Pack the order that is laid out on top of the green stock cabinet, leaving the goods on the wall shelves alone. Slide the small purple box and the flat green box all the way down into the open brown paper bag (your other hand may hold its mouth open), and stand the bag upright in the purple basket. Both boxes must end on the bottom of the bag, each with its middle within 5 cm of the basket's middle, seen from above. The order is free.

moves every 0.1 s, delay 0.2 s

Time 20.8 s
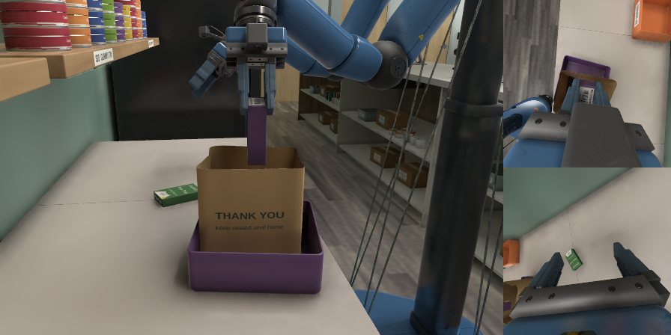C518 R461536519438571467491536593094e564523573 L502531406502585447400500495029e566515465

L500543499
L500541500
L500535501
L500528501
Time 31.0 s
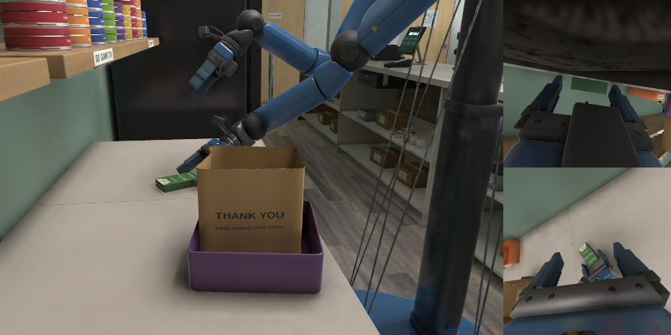C518 R461536519438571467491536593094e564523573 L458589496427547450557500418090e559510506

hold
hold
hold
hold
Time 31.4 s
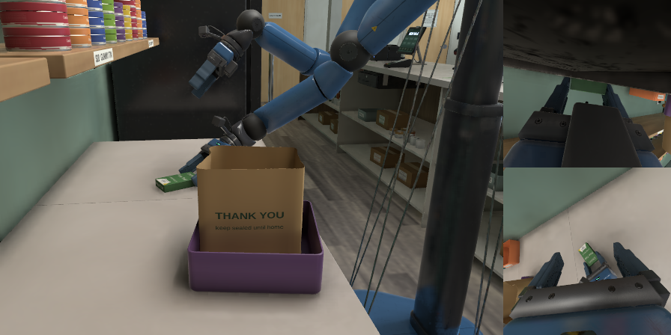C518 R461536519438571467491536593094e564523573 L458589496427547450557500418058e558510506

hold
L499491500
L499482500
L502473498501499501500
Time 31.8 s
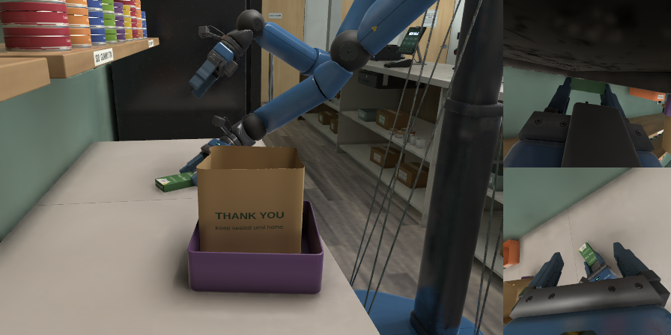C518 R461536519438571467491536593094e564523573 L458588496427547450557500418056e558510506

L503464497503498502500
L504459494506496503500
L507461484515489506500
L511466475523481510500
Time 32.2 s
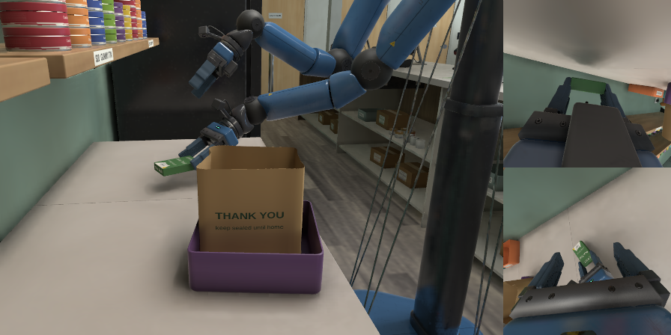C518 R461536519438571467491536593094e564523573 L458576496428548450558504419056e571520502

L513469472527477512500
L513471471527476513500
L513472470526475513500
L514473470525474512500
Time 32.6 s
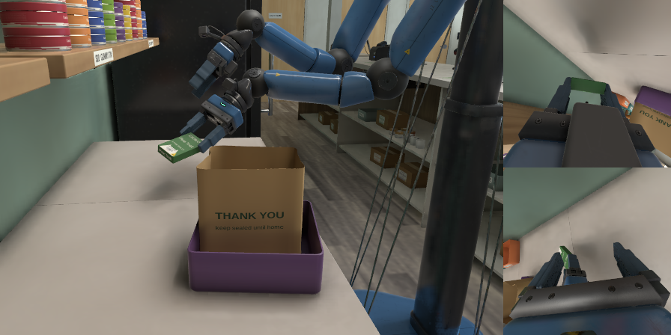C518 R461536519438571467491536593094e564523573 L463561485435556449575538446056e579525497

L514472471525472512500
L514472471524471513500
L514472470522471513500
L514473470521471513500
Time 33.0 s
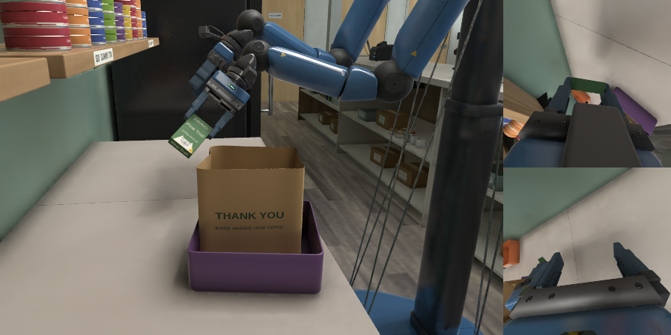C518 R461536519438571467491536593094e564523573 L470549472444565448576565499056e580526492

L514472471520470513500
L514472471519469512500
L514472471518468512500
L514472470517468513500
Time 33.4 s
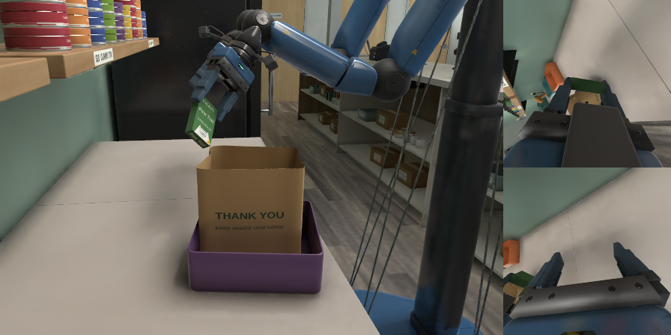C518 R461536519438571467491536593094e564523573 L476537459455572447550570551056e577525488

L515473470515467513500
L515475471514466513500
L515478471513466513500
L515483471512466513500
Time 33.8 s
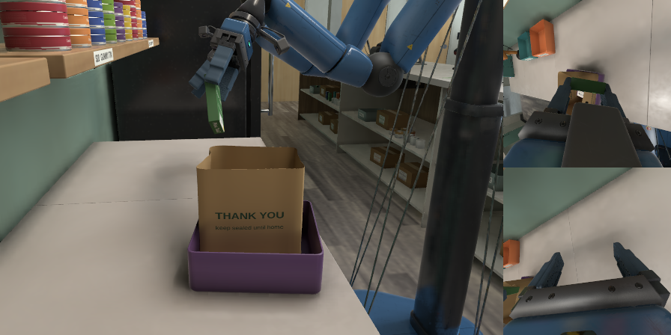C518 R461536519438571467491536593094e564523573 L482525446467577446503558581056e571521484

L515488471511465513500
L514493471510465513500
L514499471508465513500
L515503471506464513500
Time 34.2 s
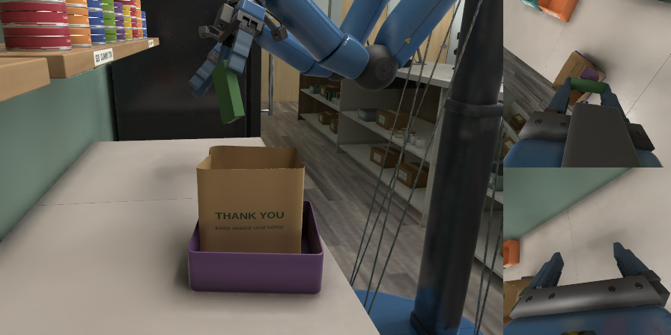C518 R461536519438571467491536593094e564523573 L489518433479582446449538578056e565517477

L516507471505464513500
L515510472504464514500
L514510473503465513500
L513509475502468512500
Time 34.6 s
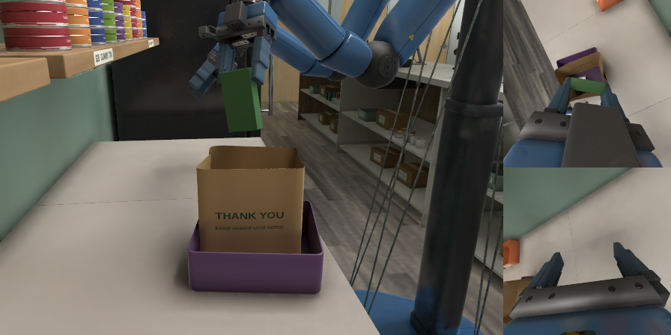C518 R461536519438571467491536593094e564523573 L495520420492584447410517541056e564515471

L510507480500476509500
L507505487500484506500
L503502495500492503500
L501500500
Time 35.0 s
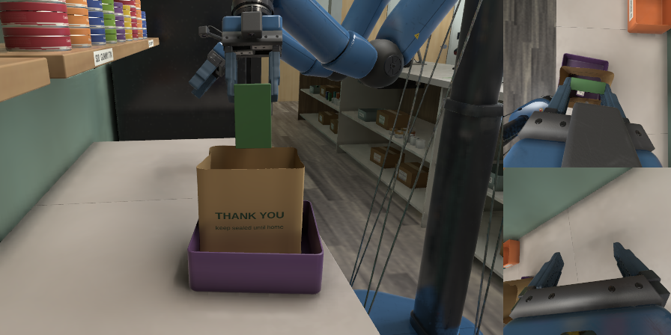C518 R461536518438571467491536593094e564523573 L500524410502585447400502499056e564514467

hold
hold
L501509498501500500500
L501521495
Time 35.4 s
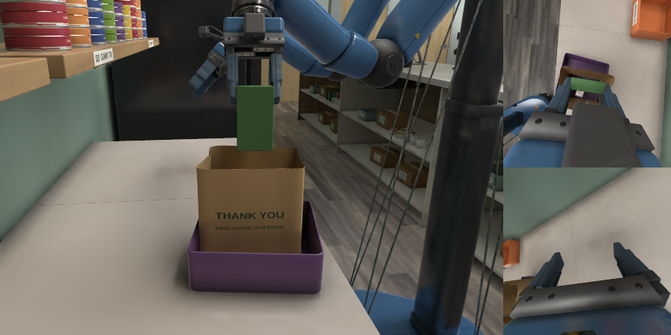C518 R461536519438571467491536593094e564523573 L501525409503585447400500495056e564514466

L501532492502500500500
L501538491503500500500
L502541492503500500500
L502542494503501501500
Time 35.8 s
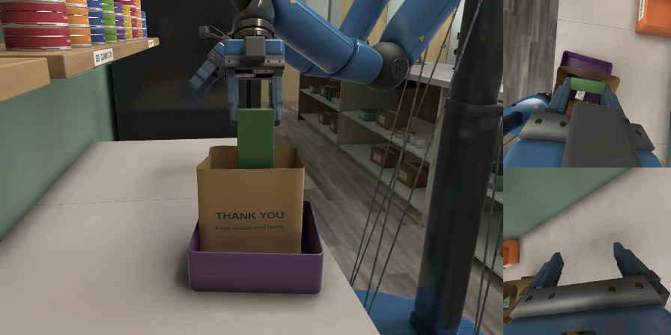C518 R461536519438571467491536593094e564523573 L501535407503586449400500495056e567516466

L501539496503501501500
L500536498503500500500
L501534499503500500500
L501531500
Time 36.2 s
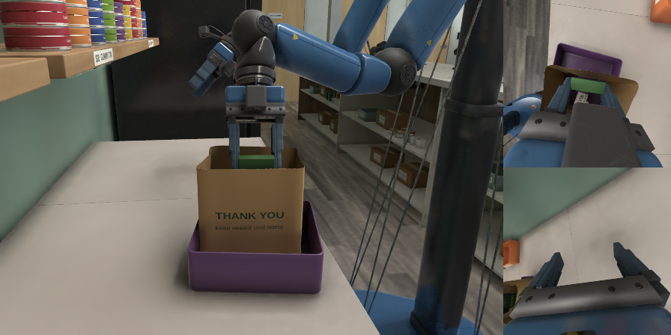C518 R461536518438571467491536593094e564523573 L501554404502588453400500495056e571518465

L500526500501500501500
L500520500501500501500
L500516500501500500500
L500514501500500500516
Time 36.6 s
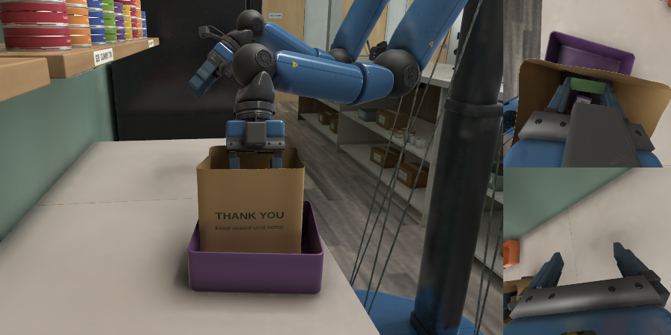C518 R461536519438571467491536593094e564523573 L501567404502590456400500495056e572519465

L500508501500500500500
hold
hold
hold
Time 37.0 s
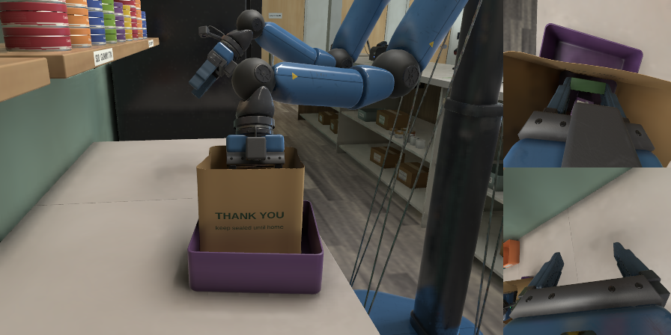C518 R461536519438571467491536593094e564523573 L502572404502590456400500495064e572519465

hold
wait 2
L500489500
L500476500
L500465501
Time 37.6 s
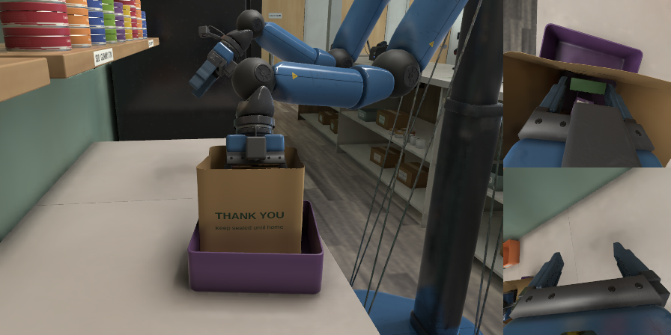C518 R461536519438571467491536593094e564523573 L502571404502590456400500495072e572519465

L501457502
L501453502
L500453502500500500522
L500454503
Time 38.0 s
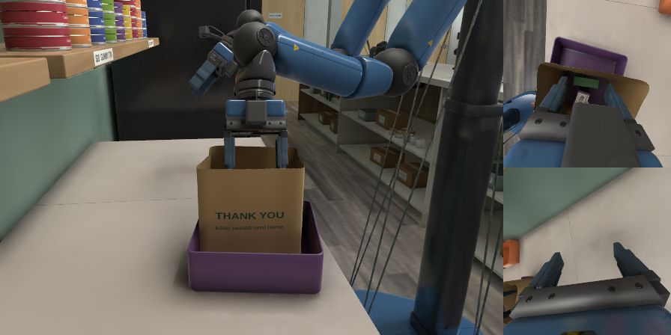C518 R461536519438571467491536593094e564523573 L502555405502590456400500495072e571519464

L500457504
L500466505
L500477504
L500488502
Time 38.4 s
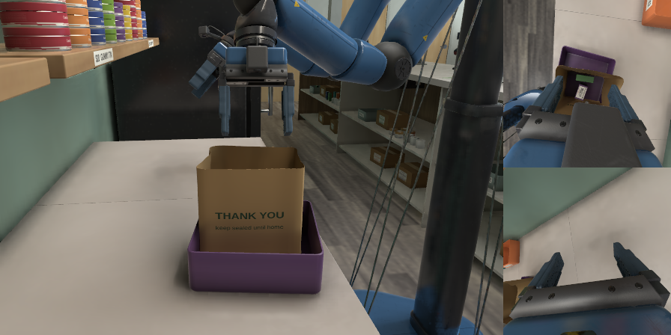C518 R461536519438571467491536593094e564523573 L502535406502590456400500495094e567515463

hold
hold
hold
hold
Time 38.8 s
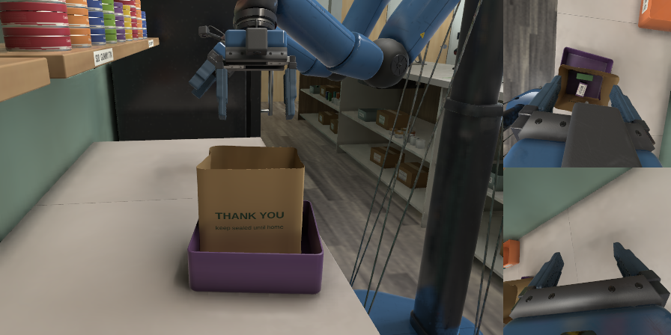C518 R461536519438571467491536593094e564523573 L501531407502590456400500495094e565514463

hold
hold
hold
hold
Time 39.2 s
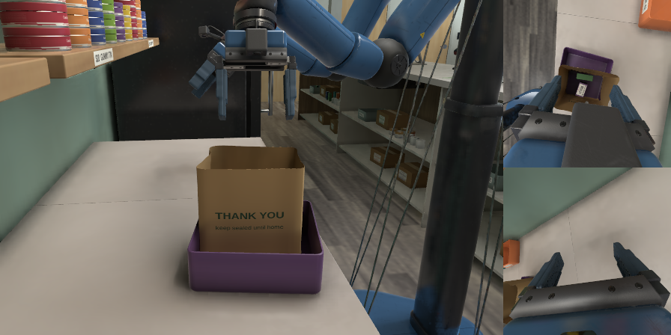C518 R461536519438571467491536593094e564523573 L501531407502590456400500495094e565514463

hold
hold
hold
hold
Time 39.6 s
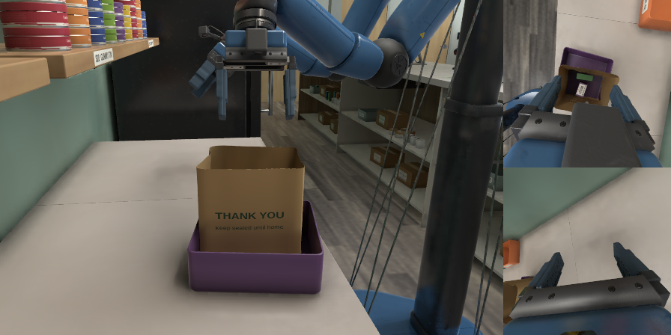C518 R461536519438571467491536593094e564523573 L501531407502590456400500495094e565514463

done
